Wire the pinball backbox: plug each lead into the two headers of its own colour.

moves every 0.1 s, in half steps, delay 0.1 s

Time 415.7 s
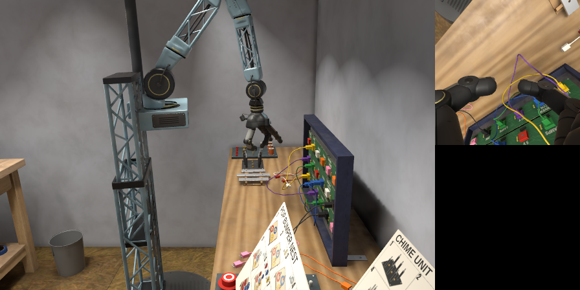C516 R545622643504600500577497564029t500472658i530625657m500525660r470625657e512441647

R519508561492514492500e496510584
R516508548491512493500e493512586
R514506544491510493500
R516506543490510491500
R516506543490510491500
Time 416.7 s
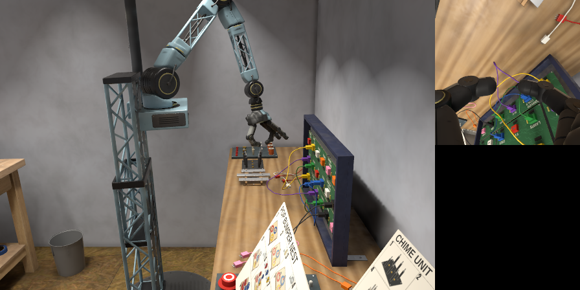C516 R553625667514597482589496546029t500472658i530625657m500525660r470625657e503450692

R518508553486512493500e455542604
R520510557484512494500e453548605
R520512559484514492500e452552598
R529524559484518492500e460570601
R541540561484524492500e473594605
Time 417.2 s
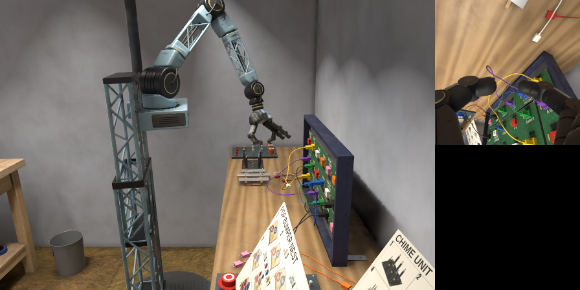C516 R559628681516593468594495535029t500472658i530625657m500525660r470625657e492463717

R553562549487526495500e502608588
R562578533491526495500
R567588515497528497500
R567588511501528497500
R565588510504524498500
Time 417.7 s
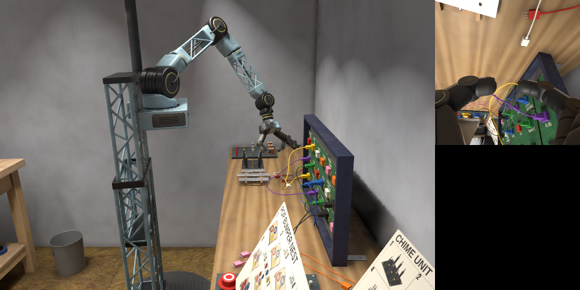C516 R574647690510590458599494511029t500472658i530625657m500525660r470625657e501491731

R560588507502520499500
R549584499501516497500
R540582492
R531578485
R525574483502500499500
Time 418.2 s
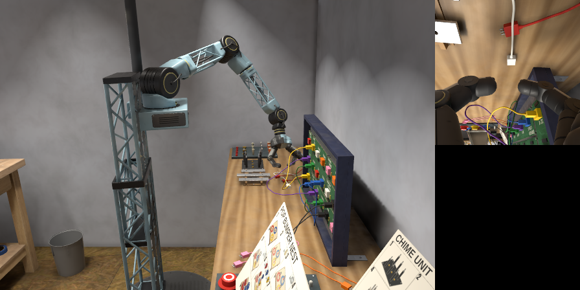C516 R585668689506590457600494499029t500472658i530625657m500525660r470625657e513513731

R518562481
R512550482
R505534485
R501520491
R500506496
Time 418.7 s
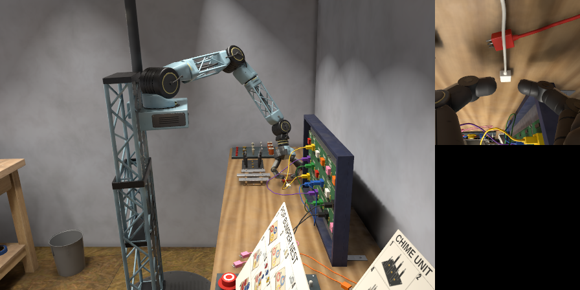C516 R588680686506590457600494499029t500472658i530625657m500525660r470625657e519523728

hold
hold
hold
R501508493503494501500
R501514487507488501500
R499522481507484501500
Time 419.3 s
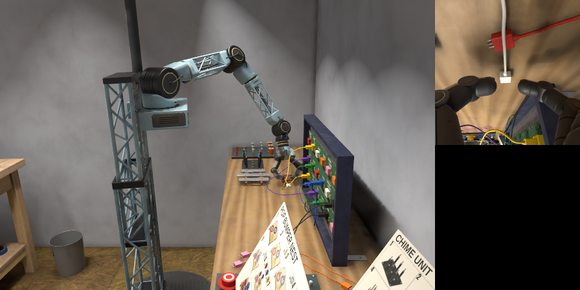C516 R588681685506591459600494502029t500472658i530625657m500525660r470625657e521522726

R499524483507482501500
R500524485505488502500
R502520488
R501516493
R500512496
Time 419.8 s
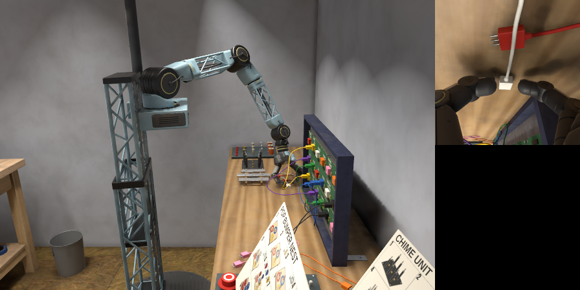C516 R588687681509593463599495511029t500472658i530625657m500525660r470625657e525523722

hold
hold
hold
R500502500t500505500m500496500
Rt500506500m500495500
R500502500m500495500
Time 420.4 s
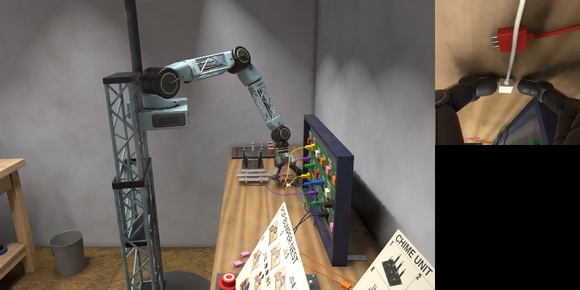C516 R588688681509593463599495511024t500475658i530625657m500522660r470625657e526524722

Rt500504500m500495500
Rm500495500
Rt500499500m500498500
Rt500499499i500498501m500498499r500498501
Rt500501498i500493506m500496497r500493506
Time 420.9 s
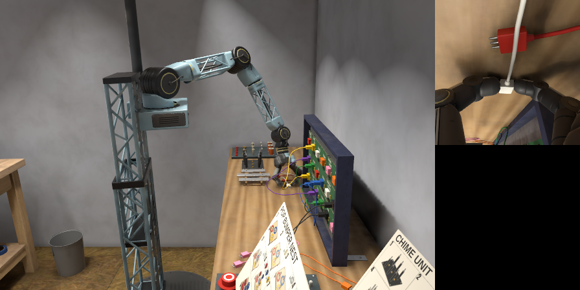C516 R588688681509593463599495511018t500477658i530624657m500519661r470624657e526524722

Ri500495504m500497498r500495504
Rt500501500i500501500m500499500r500501500
Rt500500501i500503497m500501501r500505496
Rt500499501i500503497m500502501
Rt500498501i500501498
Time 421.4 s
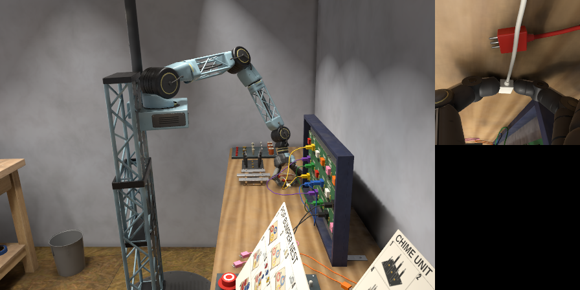C516 R588688681509593463599495511019t500477658i530622660m500519660r470624658e526524722

Rt500498500i500503497m500502500r500502498
Rt500496500m500504500
Rt500496500i500504496m500506500
Rt500497500i500505495
hold
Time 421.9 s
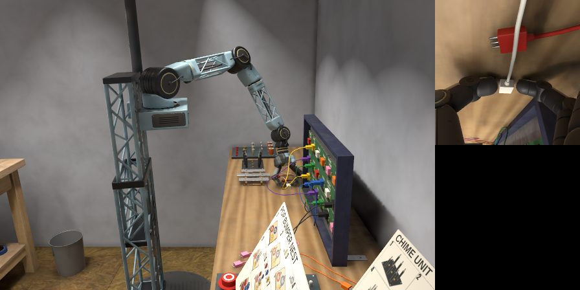C516 R588688681509593464599494511028t500473658i530621660m500525661r470624658e525524722

Ri500506494r500502498
hold
Ri500506493
Ri500506493
Ri500505495
Ri500503497
Ri500502498
Rt500502500m500498500r500502498
Rt500505500m500494500
hold
Rt500504500m500494500r500502498
Rt500503500m500494500
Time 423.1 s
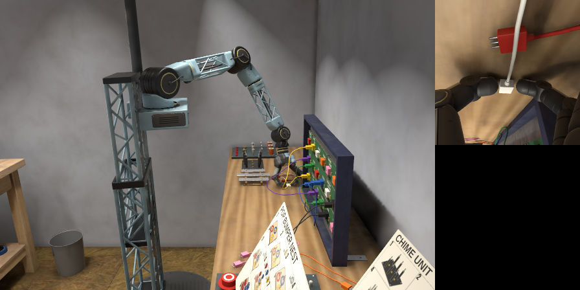C516 R588688681509593463599494511021t500476658i530622660m500521661r470622659e525524722

Rt500503500m500494500
Rt500499499m500499499
Rt500500498i500502498m500497497r500502498
Rt500502498i500498502m500495497r500498502
Ri500494505r500494505
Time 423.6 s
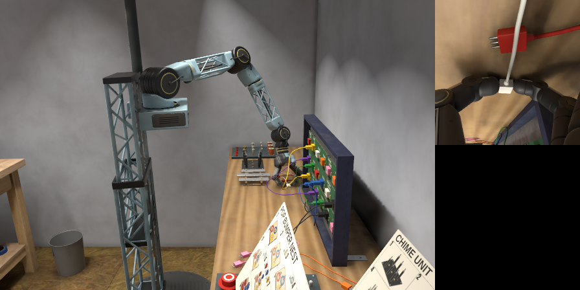C516 R588688681509593463599494511017t500477658i530621660m500517660r470621660e525524722

Rt500503499i500493506r500493505
Ri500492506r500494505
Rt500503499i500492506m500495498r500496503
Rt500504498m500494497
R497500499t500507497i500496503m500489495r500502499
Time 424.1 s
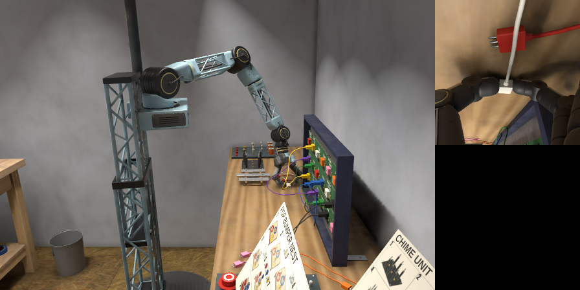C516 R588687681510593464599493511016t500477658i530616664m500516660r470611669e525523722

R496494500t500510495i500495503m500485492r500500499
R495478504i500495504m500485492r500499501
R495462509t500510495i500496503m500484492r500496502
R493448514499498503500t500510496i500499501r500493504
R487442516r500495503
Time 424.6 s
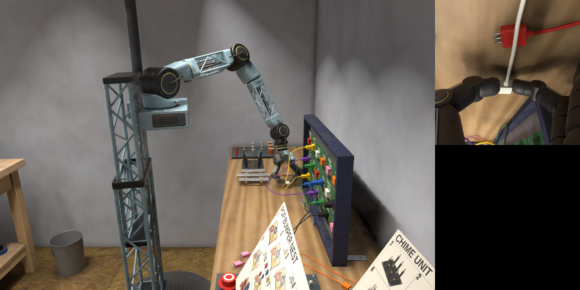C516 R587682682510593464599494511014t500478657i530609670m500515659r470608670e523517723

R485438526500494500500i500499500r500494503
R482438534498492501500r500494503
R480436539498490501500
R480436541498490501500i500495503r500495502e448450526
R480436541498488501500i500493504r500495502
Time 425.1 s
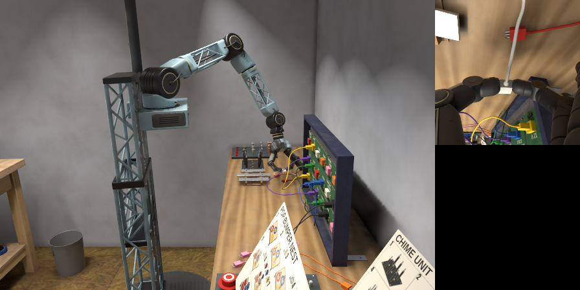C516 R582666690512593464598494517014t500478657i530607670m500516660r470600674e513502727

R479436543498488501500
R484436539498488501500
R491434541497490499500i500497501
R499434539497490499500
R504434542498490501500i500497501
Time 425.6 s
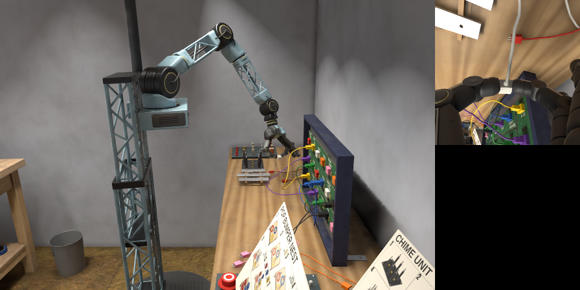C516 R578650700516592464596494527014t500478657i530599675m500516660r470595676e500490731

R510434539498488501500i500496501
R510434539498488501500
R512434538498490501500
R513432536498490501500
R519432529497490499500
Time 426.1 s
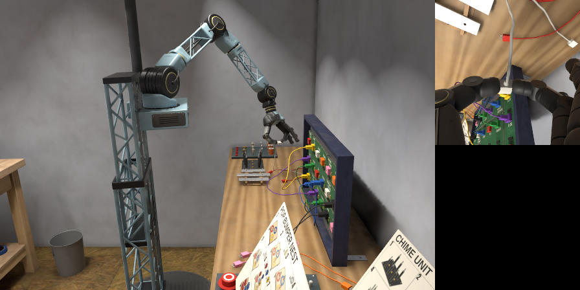C516 R581633710519592465593495537014t500478657i530595676m500516660r470595676e493479730

R522430521499488498500
R525430513500488500500
R529428507498488501500
R532428504497490499500
R532428504497490499500
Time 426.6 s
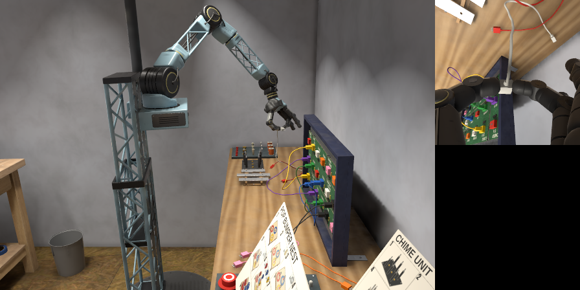C516 R587615715523591466589495546014t500478657i530595676m500516660r470595676e489469725

R529432503499490498500
R525442503500490500500
R518460501
R512476502e495496498
R504492500498498501500e493502505
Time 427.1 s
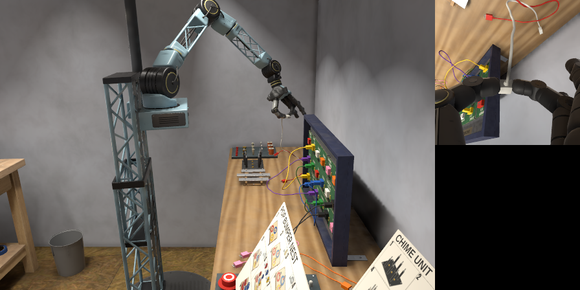C516 R593600715526591467585494552014t500478657i530595676m500516660r470595676e488463720

hold
hold
R501500497
hold
hold
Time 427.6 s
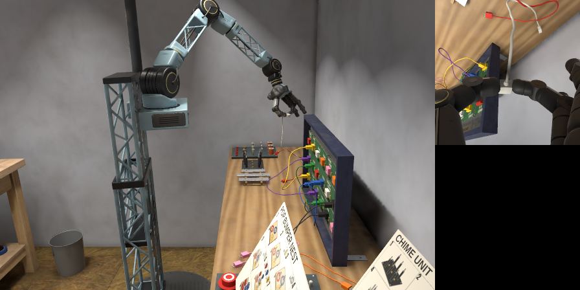C516 R593600715526591467585495553014t500478657i530595676m500516660r470595676e488463720

R504502505
R507506512
R516512523
R524518536
R532524545
